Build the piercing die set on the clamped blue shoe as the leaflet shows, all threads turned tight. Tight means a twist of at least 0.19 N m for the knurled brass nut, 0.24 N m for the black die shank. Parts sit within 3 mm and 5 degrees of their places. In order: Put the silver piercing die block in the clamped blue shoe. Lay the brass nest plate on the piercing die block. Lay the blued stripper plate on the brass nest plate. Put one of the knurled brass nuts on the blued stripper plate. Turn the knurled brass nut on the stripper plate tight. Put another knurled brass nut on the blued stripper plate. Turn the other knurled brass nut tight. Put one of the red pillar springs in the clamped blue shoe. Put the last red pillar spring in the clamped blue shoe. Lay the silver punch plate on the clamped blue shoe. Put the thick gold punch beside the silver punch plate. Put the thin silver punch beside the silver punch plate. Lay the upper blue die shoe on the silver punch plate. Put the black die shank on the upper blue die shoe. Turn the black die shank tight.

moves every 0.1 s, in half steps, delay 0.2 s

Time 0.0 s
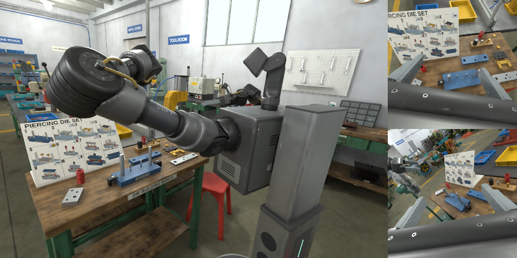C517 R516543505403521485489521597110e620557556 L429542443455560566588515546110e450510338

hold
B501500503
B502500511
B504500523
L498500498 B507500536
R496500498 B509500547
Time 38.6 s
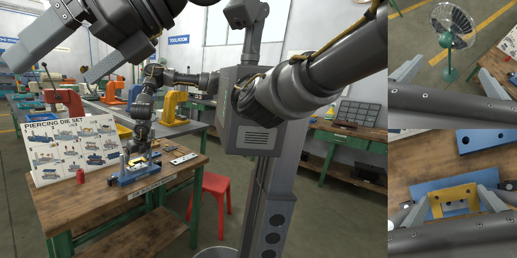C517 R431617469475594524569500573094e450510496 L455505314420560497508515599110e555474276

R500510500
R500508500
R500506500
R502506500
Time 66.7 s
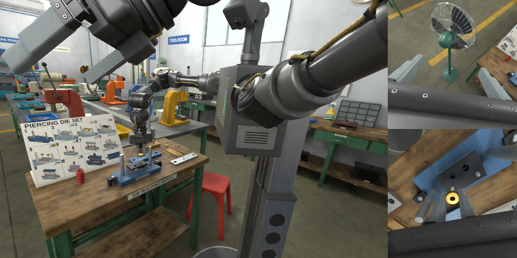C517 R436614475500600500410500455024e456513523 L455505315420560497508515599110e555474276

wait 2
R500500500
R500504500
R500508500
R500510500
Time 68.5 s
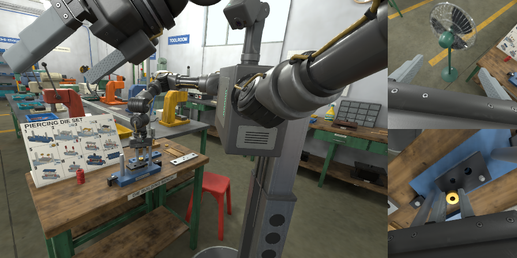C517 R436618474500600500411500455024e456517522 L455505314420560497508515599110e555474276

hold
hold
hold
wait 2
R500500500500508500500
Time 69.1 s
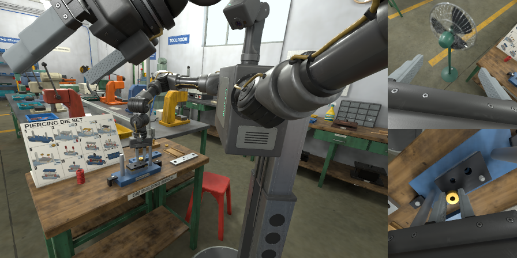C517 R436618474500600500411500455024e456517522 L455505314420560497508515599110e555474276

R498500500500544500500
R498502500500584500500
R498502500500608502500
R498502500500612502500
R498502500498614500500
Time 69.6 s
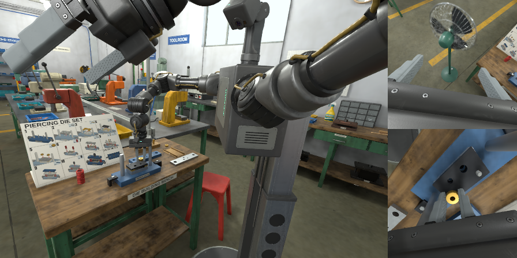C517 R436618474500600500402500481024e456518523 L455505314420560497508515599110e555474276

R498502500498614500500
R498502500500614500500
R498502502500614500500e502514502
R500502502500614500500
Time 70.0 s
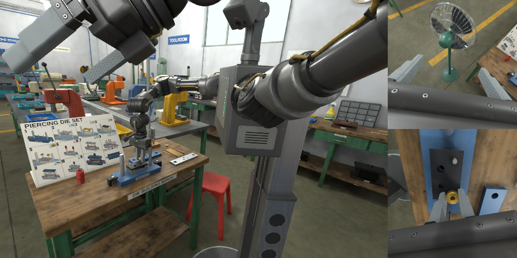C517 R436619475499600500422500562024e457524525 L455505314420560497508515599110e555474276

R500502502500616500500e500500500
R500502502500616500500
R500502502500616500500e500500500
R500502500500616500500e498498496
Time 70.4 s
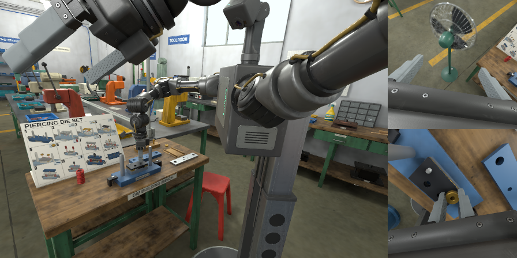C517 R436619475499600500487500599023e457525526 L455505314420560497508515599110e555473276

R500502500500614500500
R500502500498614500500e500502500
R502502500498614500500e500492502
R502502500500614500500
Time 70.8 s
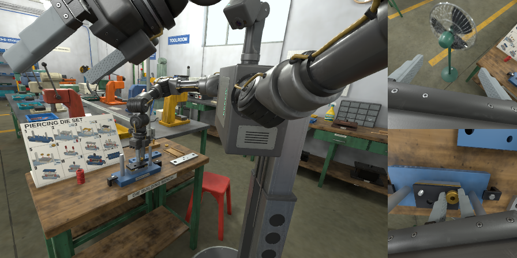C517 R436619475499600500553500585023e457525526 L455505314420560497508515599110e555473276

R502502500500612500500e500504500
R502502500498614500500e500504500
R502502500498614500500
R502502498500616500500e498498496
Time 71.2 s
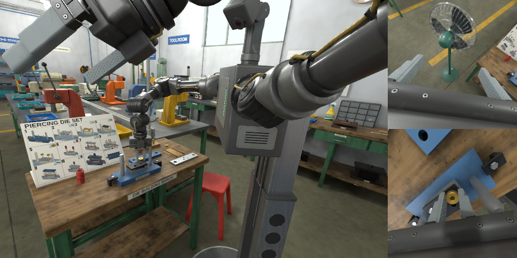C517 R436619475500600501597500524023e457525526 L455505314420560497508515599110e555474276

R500502498500616500500e498498496
R500502498498614500500
R500502498498614500500e500502500
R500502498498616500500e498496498
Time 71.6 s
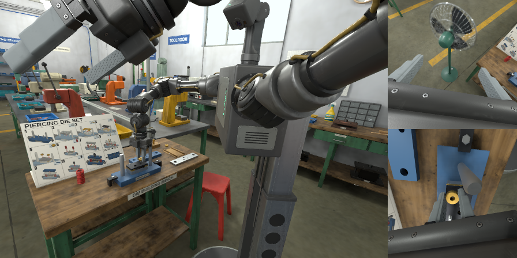C517 R436619475500600501581500442023e457525526 L455505315420560497508515599110e555474276

R500502498500608500510
R500502498500574500509
hold
R500502500498506500500
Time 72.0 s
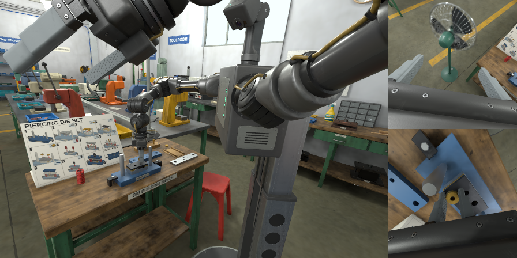C517 R436619475500600501527500404023e457525525 L455505314420560497508515599110e555474276

R500500500498492500500
R500500500500456500500
R500500500500416500500e494482490
R498498500500392500500
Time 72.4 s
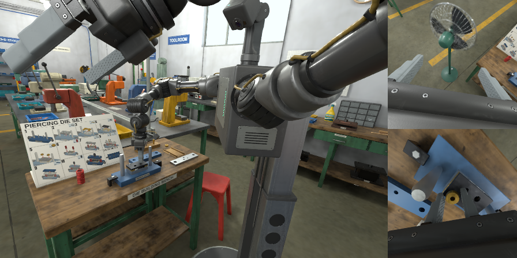C517 R436619475500600500517500402032e457525526 L455505314420560497508515599110e555474276

R500498500500388500500
R500500500500386500500
R500500500500386502500e494478490
R500500502500386502500
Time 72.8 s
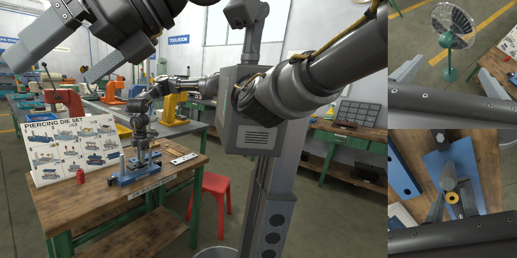C517 R436619475501600500571500429032e457522525 L455505314420560497508515599110e555474276

R500500502500386500500
R500498500500384500500
R500500500500386500500e494476490
R500500500500386500500
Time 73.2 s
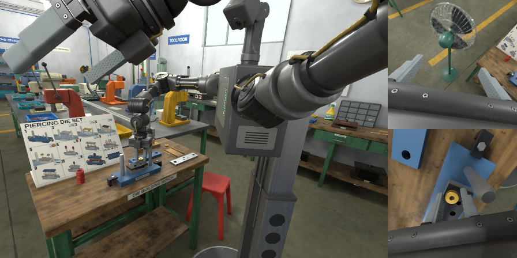C517 R436619475500600500600500509032e456518523 L455505314420560497508515599110e555474276

R500500500500388500500
R500500500500388500500
R500500500500386502500e500494500
R500500500500384502500
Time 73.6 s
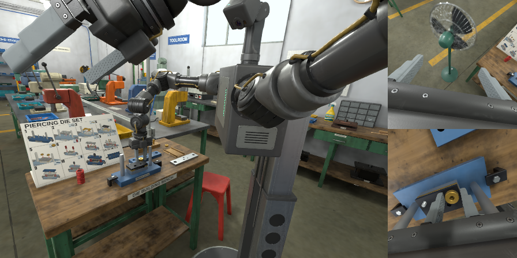C517 R436619475500600500566500575032e455513521 L455505314420560497508515599110e555474276

R500498500500386500500e500498502
R498498500500388500500
R500500500500386500500e500500500
R500502500500386500500e500504504
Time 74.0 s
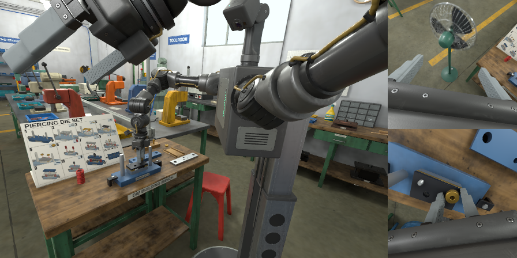C517 R436619475499600500504500600032e455513520 L455505315420560497508515599110e555474277

R500500500500384500500
R500500502500384502500e502502504
R500500500500386502500
R500498500500386500500e500500500
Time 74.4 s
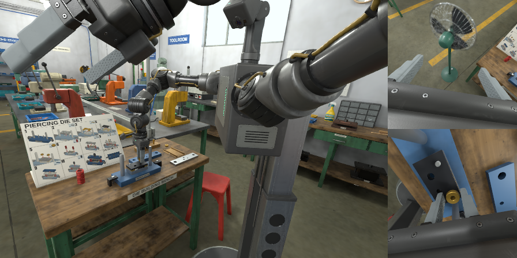C517 R436619475500600500426500567032e455512520 L455505314420560497508515599110e555473276

R498496500500386500500e500500502
R500502500500386500500
R502504500500386500500e500504500
R500498500500386500500e500502498
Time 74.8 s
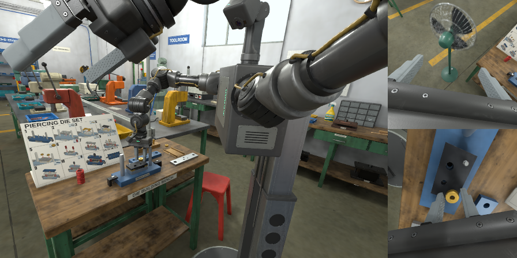C517 R436619475500600499400500497032e455513521 L455505314420560497508515599110e555474276

R500500500500394500480
R500500502500428500500
hold
R500500498500494500500
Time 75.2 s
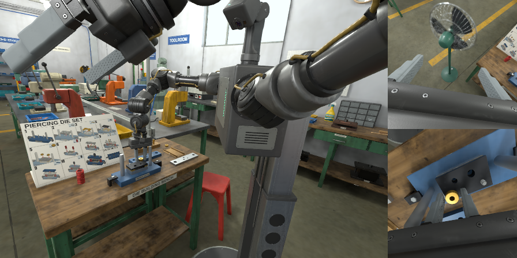C517 R436619475500600499423500436032e455513520 L455505314420560497508515599110e555474276

hold
hold
R500500498500546500500
R500500498500592500500
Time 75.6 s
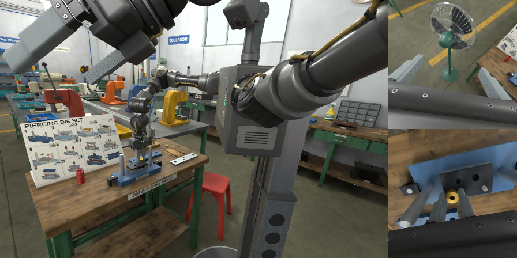C517 R436619475500600500433500426024e455512520 L455505315420560497508515599110e555474276

R500500498500622500500
R500500498500624500500
R500500498500624500500
R500500498498626500500
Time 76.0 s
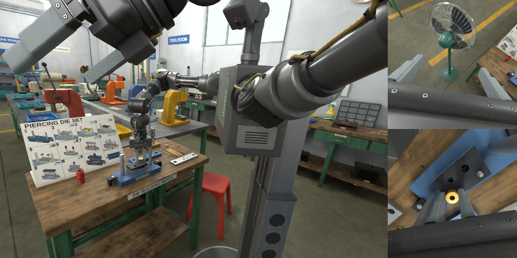C517 R436619475500600500401500485024e456516522 L455505315420560497508515599110e555474276

R500500498498626500500e504522510
R498500498498622500500
R498500498500624500500
R498500498500624500500
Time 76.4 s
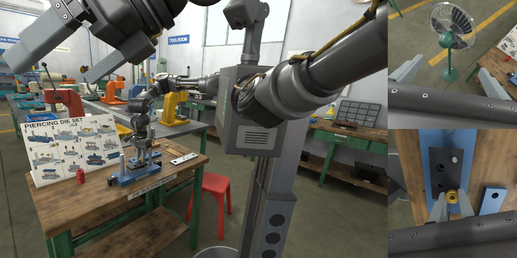C517 R436619475499600500422500563024e456521524 L455505315420560497508515599110e555474276

R498500498498624500500
R498500500498624500500e504518506
R498500500498626500500
R498500500500624500500e500496500
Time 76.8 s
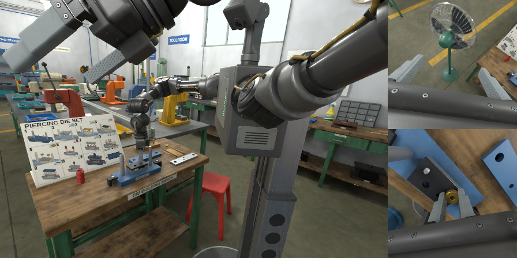C517 R436619475500600500493500600024e457525526 L455505315420560497508515599110e555474276

R498500500500624500500
R498500500500624500500e498496496
R498500500500624500500e500496500
R498500500500624500500
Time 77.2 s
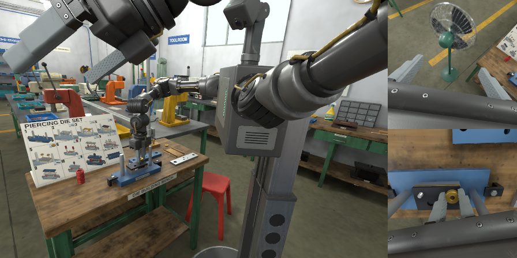C517 R436619475500600501561500579024e457525525 L455505314420560497508515599110e555474276

R498500500500624500500e500496500
R498500500500622500500
R500500500500622500500e502498504
R500500500500622500500e500492502
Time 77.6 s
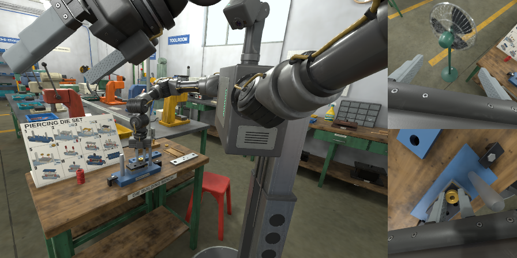C517 R436619475500600500600500507024e457526525 L455505314420560497508515599110e555474276

R500500500500622500500
R500500500500622500500e502502504
R500500500500624500500e500500500
R500500500500616500510
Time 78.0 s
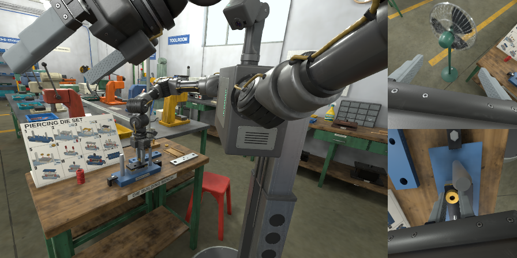C517 R436619475500600500566500425024e457526525 L455505314420560497508515599110e555474276

R500500500500578500509
hold
hold
R502500500500492500500
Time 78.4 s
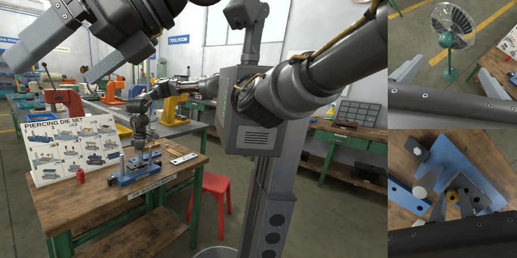C517 R436619475500600500518500402030e457526526 L455505314420560497508515599110e555474276

R500500500500458500500e498486498
R500500500500418500500
R500500500500392500500
R502500500500386500500
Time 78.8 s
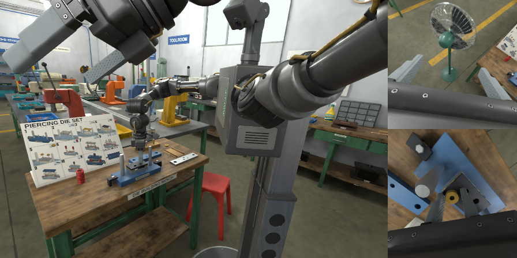C517 R436619475500600500534500406033e457526525 L455505314420560497508515599110e555474276

R500500502500384500500e494476490
R500498500500386500500
R500498500500386502500
R502500500500388500500
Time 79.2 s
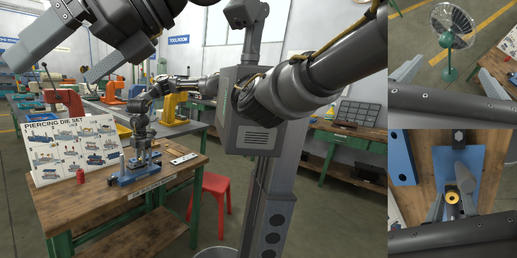C517 R436619475500600500590500456033e456522524 L455505314420560497508515599110e555474276

R500500502500386500500e496476490
R500500500500386500500
R498500500500386502500
R500500500500386500500
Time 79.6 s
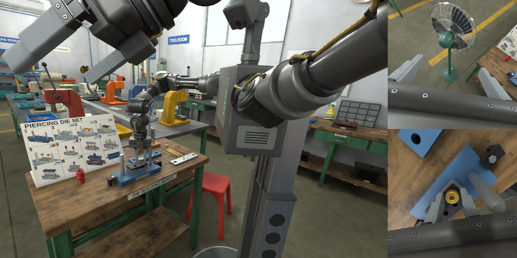C517 R436619475500600500592500540033e455516522 L455505314420560497508515599110e555474276

R500498502500386500500
R500498500500386500500e498488496
R500500500500388500500
R500500500500388500500e500502504
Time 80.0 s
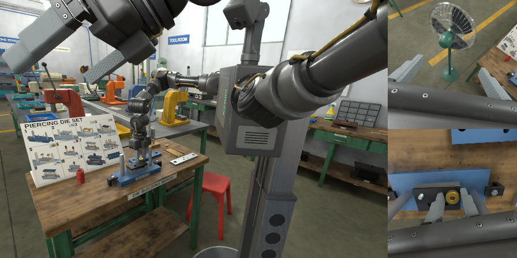C517 R436619475500600500538500593033e455513520 L455505314420560497508515599110e555473276

R500502500500386500500
R500500500500386502500e502502506
R500500500500386502500e500502506
R502500502500386500500
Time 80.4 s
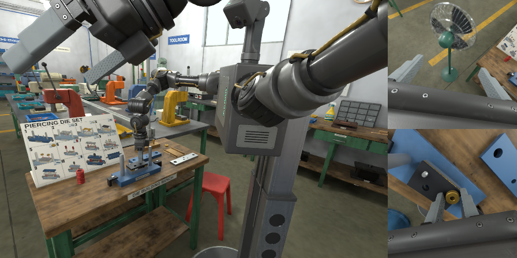C517 R436619475499600500463500593033e455513520 L455505314420560497508515599110e555473276

R500498500500386500500e500498504
R502502500500386500500
R500500500500388500500e500496500
R500498500500386500500e500500500
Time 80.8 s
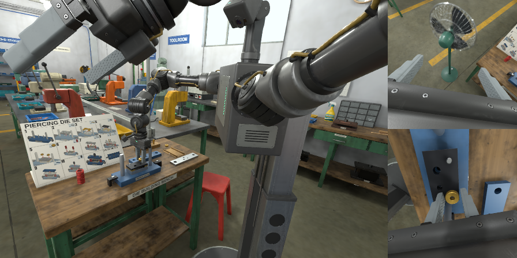C517 R436620475499600499409500541033e455513521 L455505314420560497508515599110e555473276

R500500500500386500500
R500498500500386500500e500506506
R500500500500386500500
R500500500500392500500
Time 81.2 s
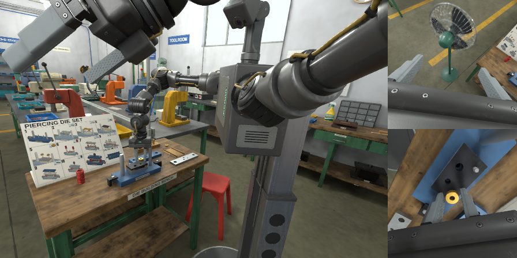C517 R436619475500600499403500475033e455513520 L455505315420560497508515599110e555473276

R500500500500428500500
R500500500500468500500
hold
R500500502500500500480
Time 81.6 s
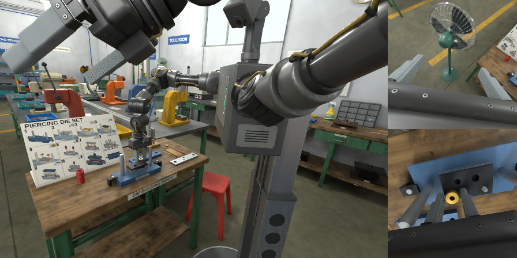C517 R436619475500600499434500425033e455512520 L455505314420560497508515599110e555473276

hold
hold
hold
hold
